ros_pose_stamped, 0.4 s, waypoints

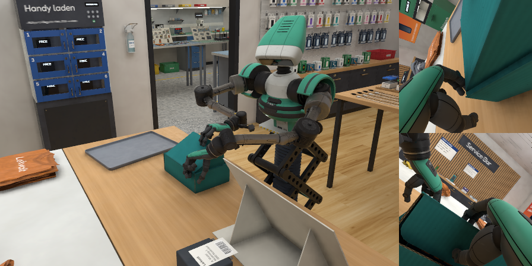R 552 38 134, 66 0 -75, 75 -1 66, 48, tips 14 14 124, 24 78 125, 6 77 125, -10 41 62, -21 39 57. L 705 154 79, 37 -1 -93, -24 96 -10, 39, tips 15 -19 124, 24 -73 125, 7 -74 125, -10 -40 66, -21 -39 59. Base. Camera 1343 1132 706, -53 -77 -35, -82 57 -2
right_pose: {position: {x: 0.5521, y: 0.0384, z: 0.1339}, orientation: {x: 0.663, y: 0.660, z: 0.252, w: 0.248}}
right_gripper: {position: 0.0480}
right_thumb: {thumb_x: 0.0142, thumb_y: 0.0145, thumb_z: 0.1244}
right_index: {index_x: 0.0239, index_y: 0.0775, index_z: 0.1250}
right_middle: {middle_x: 0.0064, middle_y: 0.0774, middle_z: 0.1253}
right_ring: {ring_x: -0.0096, ring_y: 0.0409, ring_z: 0.0616}
right_little: {little_x: -0.0209, little_y: 0.0394, little_z: 0.0568}
left_pose: {position: {x: 0.7049, y: 0.1542, z: 0.0792}, orientation: {x: -0.130, y: 0.973, z: -0.028, w: 0.188}}
left_gripper: {position: 0.0393}
left_thumb: {thumb_x: 0.0152, thumb_y: -0.0191, thumb_z: 0.1241}
left_index: {index_x: 0.0235, index_y: -0.0728, index_z: 0.1252}
left_middle: {middle_x: 0.0067, middle_y: -0.0740, middle_z: 0.1252}
left_ring: {ring_x: -0.0100, ring_y: -0.0401, ring_z: 0.0662}
left_little: {little_x: -0.0210, little_y: -0.0394, little_z: 0.0594}
base: {forward: 0.0000, left: 0.0000, turn_left: 0.000}

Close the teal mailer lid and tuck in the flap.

right_pose: {position: {x: 0.5526, y: 0.0392, z: 0.1258}, orientation: {x: 0.659, y: 0.657, z: 0.261, w: 0.256}}
right_gripper: {position: 0.0487}
right_thumb: {thumb_x: 0.0148, thumb_y: 0.0158, thumb_z: 0.1242}
right_index: {index_x: 0.0239, index_y: 0.0778, index_z: 0.1251}
right_middle: {middle_x: 0.0064, middle_y: 0.0776, middle_z: 0.1253}
right_ring: {ring_x: -0.0096, ring_y: 0.0410, ring_z: 0.0618}
right_little: {little_x: -0.0209, little_y: 0.0395, little_z: 0.0574}
left_pose: {position: {x: 0.7051, y: 0.1543, z: 0.0768}, orientation: {x: -0.129, y: 0.973, z: -0.027, w: 0.187}}
left_gripper: {position: 0.0401}
left_thumb: {thumb_x: 0.0153, thumb_y: -0.0191, thumb_z: 0.1241}
left_index: {index_x: 0.0245, index_y: -0.0747, index_z: 0.1249}
left_ring: {ring_x: -0.0100, ring_y: -0.0403, ring_z: 0.0659}
left_little: {little_x: -0.0214, little_y: -0.0395, little_z: 0.0588}
base: {forward: -0.0001, left: 0.0000, turn_left: 0.000}
